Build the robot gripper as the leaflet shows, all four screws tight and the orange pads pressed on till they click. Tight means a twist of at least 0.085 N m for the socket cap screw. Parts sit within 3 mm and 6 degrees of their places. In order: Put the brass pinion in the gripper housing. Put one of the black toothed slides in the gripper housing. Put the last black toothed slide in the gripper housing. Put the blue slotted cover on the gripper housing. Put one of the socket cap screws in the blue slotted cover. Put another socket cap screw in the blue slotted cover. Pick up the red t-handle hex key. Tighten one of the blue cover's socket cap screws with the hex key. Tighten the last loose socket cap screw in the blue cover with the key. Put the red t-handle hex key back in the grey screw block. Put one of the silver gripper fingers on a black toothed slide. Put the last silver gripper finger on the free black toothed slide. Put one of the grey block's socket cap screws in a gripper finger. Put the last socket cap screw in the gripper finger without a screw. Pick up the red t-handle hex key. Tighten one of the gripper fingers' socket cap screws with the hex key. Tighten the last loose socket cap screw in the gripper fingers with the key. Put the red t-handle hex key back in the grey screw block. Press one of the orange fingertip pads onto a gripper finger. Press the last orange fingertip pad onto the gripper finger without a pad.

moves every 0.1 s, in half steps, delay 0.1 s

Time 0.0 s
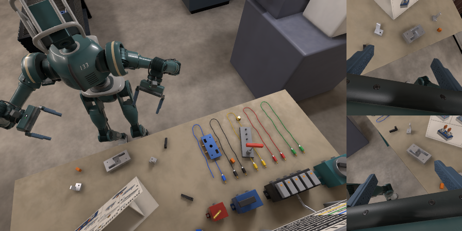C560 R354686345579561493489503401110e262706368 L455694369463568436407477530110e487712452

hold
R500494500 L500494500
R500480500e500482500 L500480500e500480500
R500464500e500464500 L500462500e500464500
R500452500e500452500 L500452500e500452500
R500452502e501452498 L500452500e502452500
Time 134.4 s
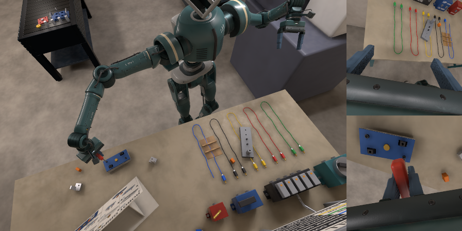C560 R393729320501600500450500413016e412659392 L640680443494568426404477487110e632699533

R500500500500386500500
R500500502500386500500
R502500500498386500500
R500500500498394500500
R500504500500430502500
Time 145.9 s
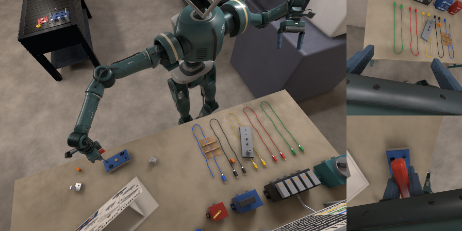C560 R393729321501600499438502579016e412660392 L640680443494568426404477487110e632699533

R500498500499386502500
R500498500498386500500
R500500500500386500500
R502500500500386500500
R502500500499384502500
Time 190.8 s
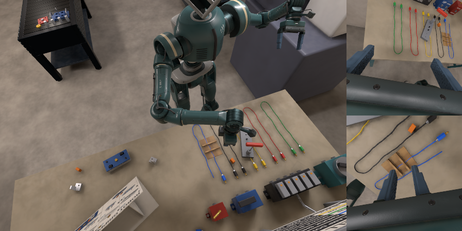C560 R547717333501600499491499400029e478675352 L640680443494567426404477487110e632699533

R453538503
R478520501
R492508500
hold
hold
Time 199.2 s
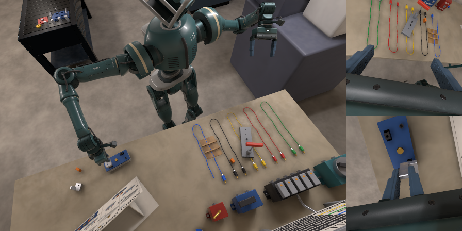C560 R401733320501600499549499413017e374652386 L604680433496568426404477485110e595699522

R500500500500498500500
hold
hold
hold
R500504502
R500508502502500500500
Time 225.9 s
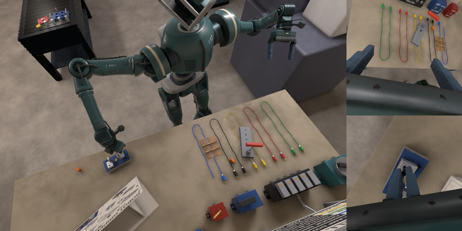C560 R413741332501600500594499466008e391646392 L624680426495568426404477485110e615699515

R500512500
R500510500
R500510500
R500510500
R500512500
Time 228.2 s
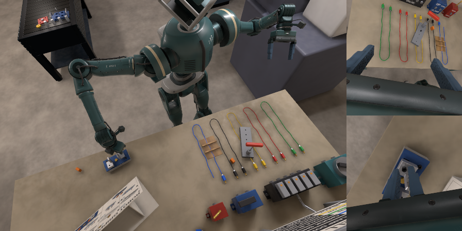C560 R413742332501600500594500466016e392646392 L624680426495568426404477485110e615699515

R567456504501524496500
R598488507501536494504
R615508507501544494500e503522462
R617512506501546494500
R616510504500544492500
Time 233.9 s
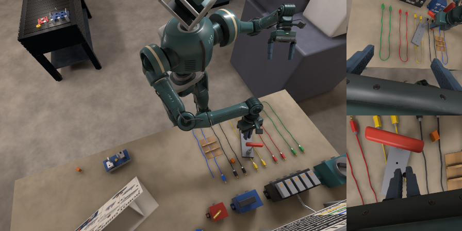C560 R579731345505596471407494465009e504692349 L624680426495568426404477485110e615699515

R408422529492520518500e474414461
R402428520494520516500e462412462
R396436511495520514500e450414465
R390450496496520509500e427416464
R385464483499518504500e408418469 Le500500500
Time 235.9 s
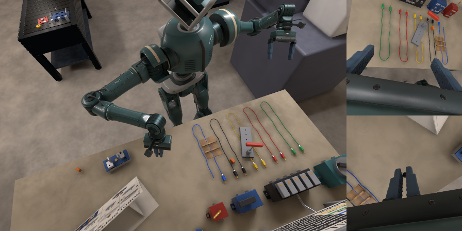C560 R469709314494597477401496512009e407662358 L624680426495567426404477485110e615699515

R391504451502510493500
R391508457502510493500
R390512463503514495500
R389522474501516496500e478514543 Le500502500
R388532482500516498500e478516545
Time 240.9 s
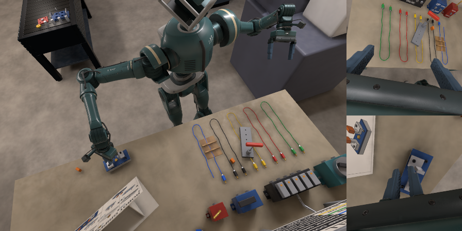C560 R409727314488596476409499542016e388668398 L624680426495568426404477485110e615699515

R611458508504466501500e509498461
R611460508504466501500
R611464508507466502505
R613468509507466502500
R613470509504466501503
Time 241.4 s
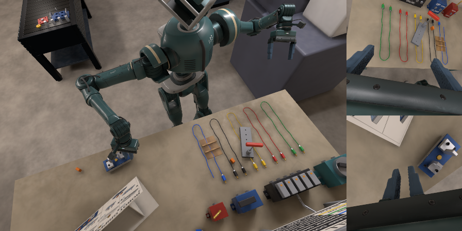C560 R438716316493597478401495512020e391666387 L624680426495568426404477485110e615699515

R613476509504466501500
R615482509505466503503
R620486510507464502500
R620490510506464501506
R618494510504464501500
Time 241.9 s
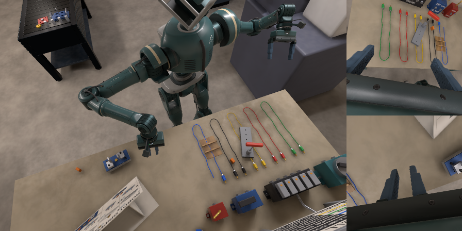C560 R468711319497598481402493480025e401663366 L624680426495568426404477485110e615699515

R616498511505464503500
R618500510505464503500e583486426
R618500510504466501506
R618498510504466501500
R616500511504464501500
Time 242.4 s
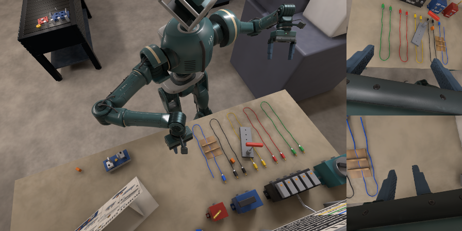C560 R498710322500599485414493450031e421660346 L624680426495568426404477485110e616699515

R616502511505464503500
R616502511505464503504
R616504511504464501500
R616506511504464501500
R616508511504464501500
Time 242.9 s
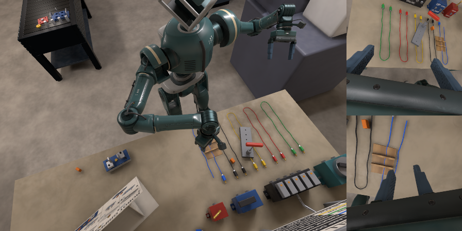C560 R529711325502599490435494425035e449659334 L624680426495568426404477485110e616699515

R616508511504464501500e612498495
R616510511504464501500e612498503
R616512511504466501505
R613516509505466503500
R613516509505464503500
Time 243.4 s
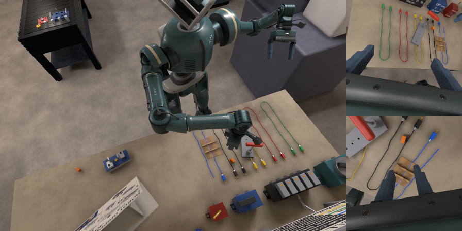C560 R559714329502600496462497408039e479659334 L624680426495568426404477485110e615699515

R609514508504466501497
R601514508502470500500
R578512506502476500500
R554508503500482500500
R526504498
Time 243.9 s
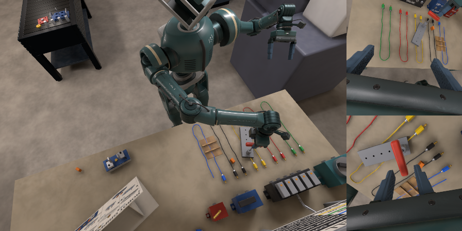C560 R582717331501600500486500401037e508662345 L624680426495568426404477485110e615699515

R508500498
R499500496500500500500
hold
hold
R500522502
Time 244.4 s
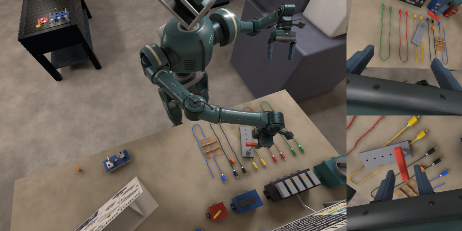C560 R586718331501600500490500400037e512662348 L624680426495568426404477485110e615699515

R500544502
R502556501
R502552501498498499500
R500546502
R500536500500500500500
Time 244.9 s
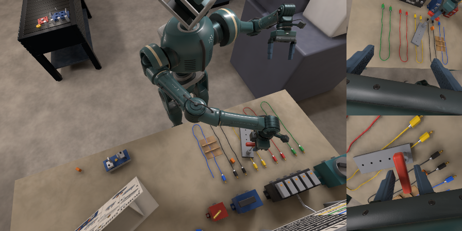C560 R586729332501600499491499400037e512667348 L624680426495568426404477485110e615699515

R500530500
R500526500
R500518500
hold
hold
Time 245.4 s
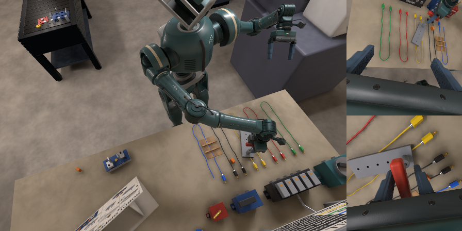C560 R586736332501600500491500400037e513671349 L624680426495568426404477485110e615699515

R500500498500500500463
hold
hold
hold
hold
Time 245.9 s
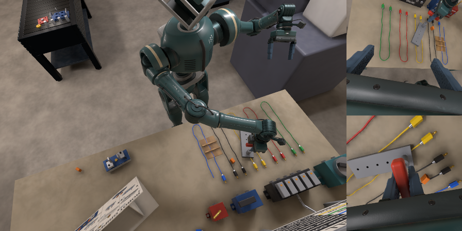C560 R586736332501600500491500400017e513672349 L624680426495568426404477485110e615699515

hold
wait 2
R500476500
R498450500
R487430499500498500500
R469428499500494500500
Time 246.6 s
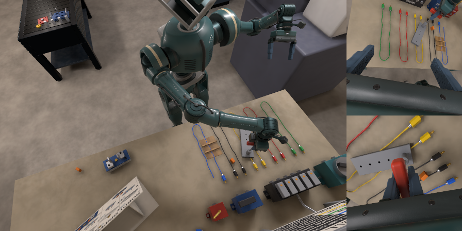C560 R586729332501600500491500400016e512669349 L624680426495568426404477485110e615699515

R433452494500488502500
R403480493500484500500
R387498491500482500500
R382502490500480502500
R385504491502478501500
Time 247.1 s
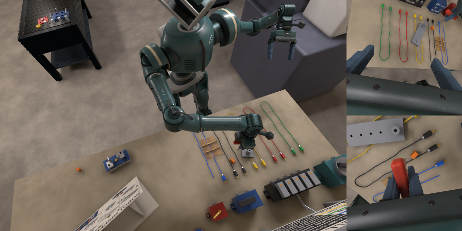C560 R565721330502600499503499400016e492663337 L624680426495568426404477485110e615699515

R383504492502480501500
R383504492500480502500
R382502490500480502500
R384502489500478502500
R385502491500480502500
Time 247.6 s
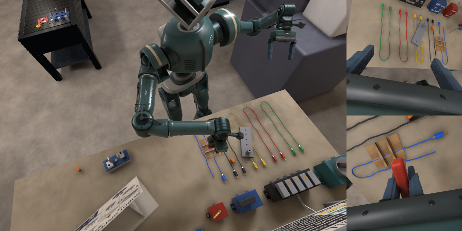C560 R538721327502600499520499402016e462664332 L624680426495567426404477485110e615699515

R383504492500480502500
R383504492502480501500
R385502491502480501500
R384502489500480502500
R384502489500480500500
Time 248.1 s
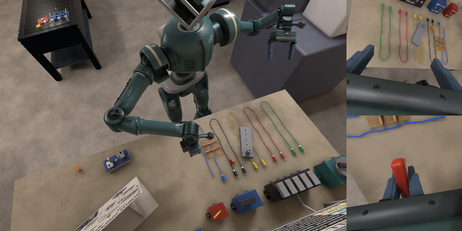C560 R505721324501600500539499408016e433664339 L624680426495567426404477485110e615699515

R385502491500480500500
R385502493500480502500
R385502491500480502500
R387502491500480502500
R384502489500480500500
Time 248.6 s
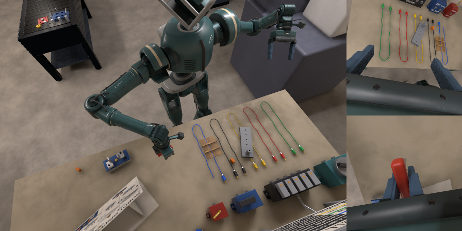C560 R475722322501600500555499417016e410664355 L624680426495568426404477485110e615699515

R385502491500480500500e446502573
R385502491500480502500e453504569
R387500491500478502500e463506567 Le502500500
R386500489500480500500e468502563
R387502491500480500500e475500558
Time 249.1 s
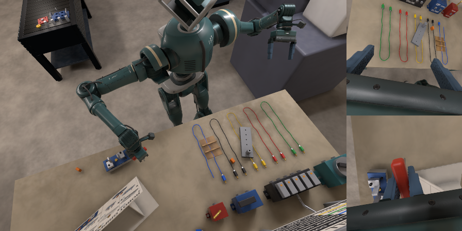C560 R448722319501600500568499427016e396664374 L624680426495567426404477485110e616699515

R385504491499480502500e479498550
R385502491499480502500e484498545
R387500491500480502500e490504535
R391500492500480502500
R399502492500482500500
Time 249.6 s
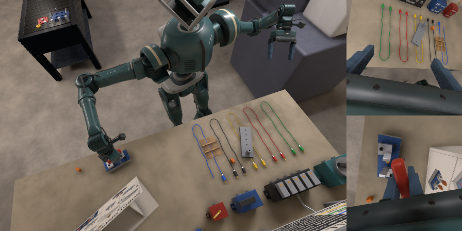C560 R415723316501600500581499442016e391664387 L624680426495568426404477485110e615699515

R420502495500486500500
R448500496499490502500
R472500497499494502500
hold
R500500500
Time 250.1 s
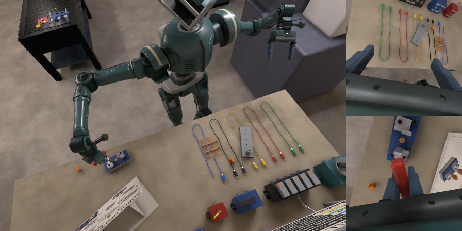C560 R400723315501600499586499450016e390664390 L624680426495568426404477485110e615699515

hold
hold
R500504500
R500508500
R500510500
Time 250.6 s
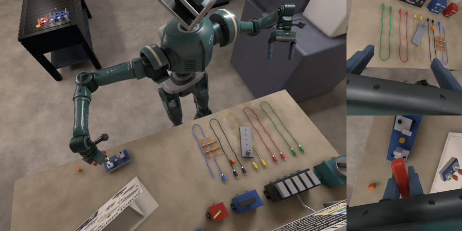C560 R400724315501600499586499450016e390664390 L624680426495568426404477485110e615699515

R500510500
R500512498
R500512500
R500510500
R500500500
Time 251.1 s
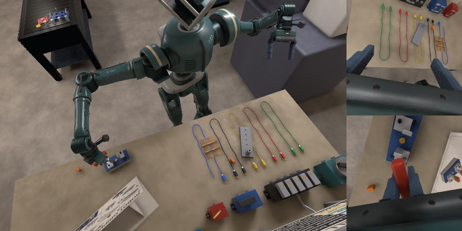C560 R400726315501600499586499450016e390664389 L624680426495567426404477485110e615699515

hold
hold
hold
hold
hold
R500500500500530500500
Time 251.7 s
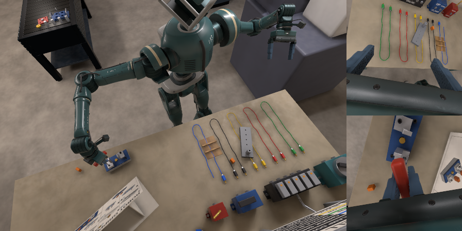C560 R400726315501600499586499450016e390664390 L624680426495568426404477485110e615699515

R500500500502562500500
R500500500502576500500
R502502500500578500500e499502496
R502502500500576500500
R500502500500576500500
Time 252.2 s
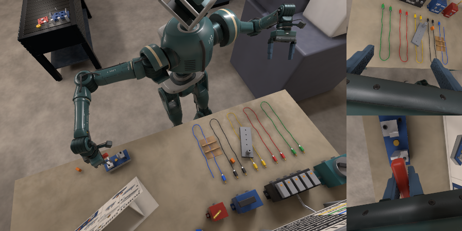C560 R400726315501600500552500415016e390663389 L624680426495568426404477485110e615699515

R500502498500578500500e498502500
R500502498500578500500
R500504498500578500500
R500504500500578500500
R500504500500578500500e498504499
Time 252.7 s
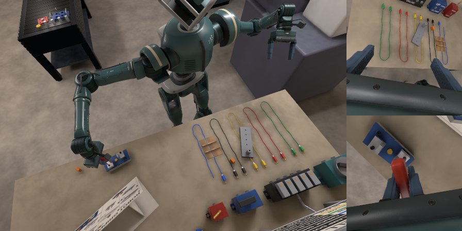C560 R400726314501600500486500401016e390663389 L624680426495568426404477485110e615699515

R500506500500572500500
R498506500502546500500
hold
hold
R500506500500500500500
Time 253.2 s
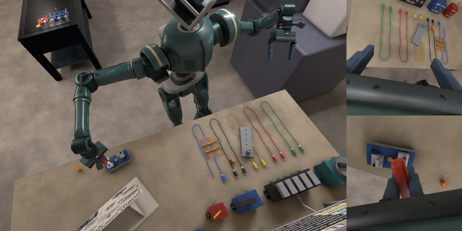C560 R400726314501600500441500419016e390663389 L624680426495567426404477485110e615699515

hold
hold
R498504499
R498500499
R498500499500500500500
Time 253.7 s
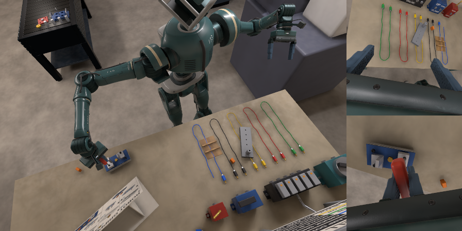C560 R400726314501600500441500420016e390663389 L624680426495568426404477485110e615699515

hold
hold
R500500502
R503500503
hold
hold
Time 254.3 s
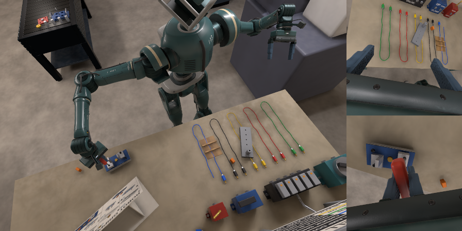C560 R400726314501600499440500420016e390663389 L624680426495568426404477485110e615699515

hold
hold
R500500498
hold
hold
hold
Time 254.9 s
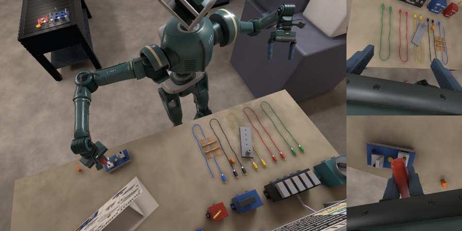C560 R400726314501600500440500420016e390663389 L624680426495568426404477485110e615699515

R500502498
R501504498
hold
R502504500
R499504502
R497504503
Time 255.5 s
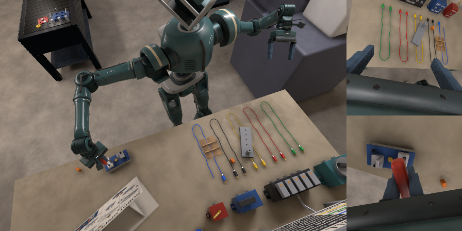C560 R400726314500600500440500420016e390663389 L624680426495567426404477485110e615699515

hold
R496504501
R498504499
R500504498
hold
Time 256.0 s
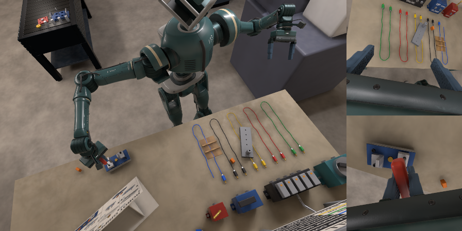C560 R400726314501600499441500420016e390663389 L624680426495568426404477485110e615699515

R500504500
hold
hold
R500494500500492500500
R500486500500478502500
R500486500500444500500e498504500
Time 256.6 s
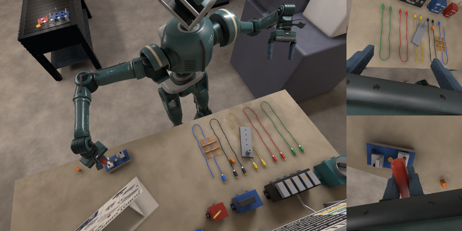C560 R400726314501600500442500418016e390663389 L624680426495568426404477485110e615699515

R500492502500410500500e500504500
R500496500500392500500e500502500
R500496500500388500500
R500498500500388500500
R500498502500388500500e498502500
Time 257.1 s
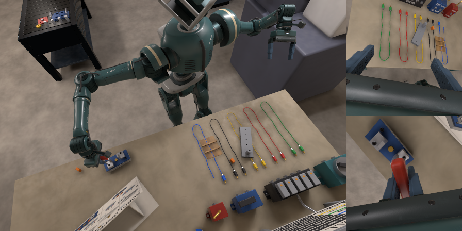C560 R400723314501600500504500400016e390663389 L624680426495568426404477485110e615699515

R500498502500388500500
R498496500500388500500
R498496500500388500500e499500502
R500496500498396500500
R500498500498432500500
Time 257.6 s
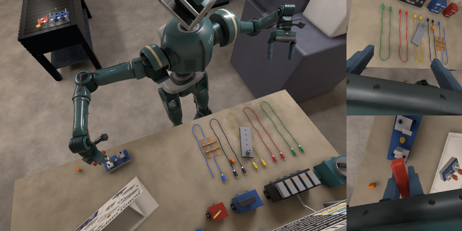C560 R400723315501600500587500450016e390663389 L624680426495568426404477485110e615699515

R498500500500472500500
hold
hold
hold
R500502500
R500506500
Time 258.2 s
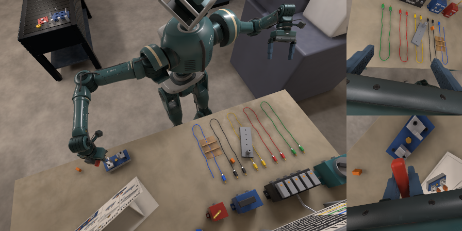C560 R400722315501600500599499489016e390663389 L624680426495568426404477485110e615699515

R500510502500500502500
R500510502
R500510500
R500510500
R500512500
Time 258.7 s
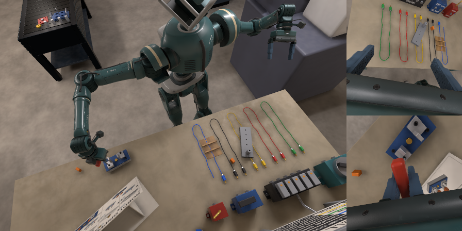C560 R400724315500600500599500489016e390663389 L624680426495568426404477485110e615699515

R500512500
R500510500
R500500500
hold
hold
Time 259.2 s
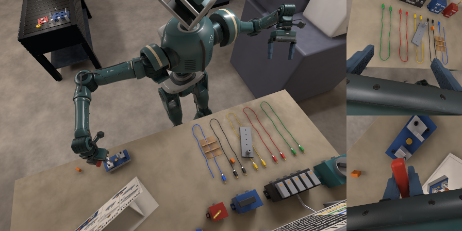C560 R400726315500600500599500489016e390663389 L624680426495567426404477485110e615699515

hold
hold
hold
R498500500500530498500
R498500500500562498500
R498500500500578498500
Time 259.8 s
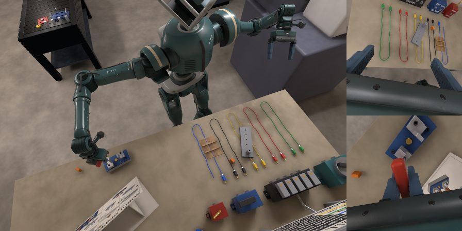C560 R400726315500600500599500487016e390663389 L624680426495568426404477485110e615699515

R500500500500578500500e499504502
R500502500500576500500
R500502500500576500500
R500502500500578500500
R500502498500578500500
